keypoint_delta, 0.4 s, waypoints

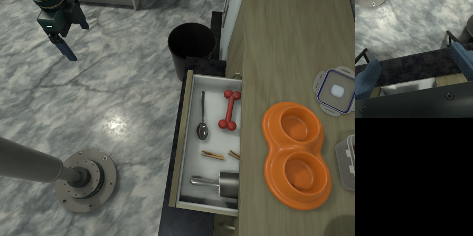R -286 468 426, 1 100 0, 14 0 99, 104. Camera 685, -1 93 37, 100 2 0

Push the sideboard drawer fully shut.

R530541458537499575515499416
